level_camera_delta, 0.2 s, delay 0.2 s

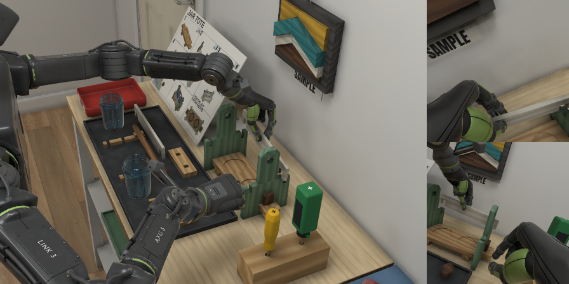R 43 785 897, 17 83 53, 82 -42 39, 0, tips 15 37 124, 16 57 125, 6 43 74, -10 40 66, -21 39 60. L 143 773 1134, 12 96 -24, -88 -1 -47, 3, tips 14 -36 124, 24 -53 126, 6 -55 125, -10 -42 56, -22 -42 51. Base. Camera 916, 1 57 82, 100 -2 0

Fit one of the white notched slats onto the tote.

R500500500t500499500i500500500m499500500r500500500l500500500 L498498500498498498497t503480493i498511495m500510495r499499499l500500500 B500500500
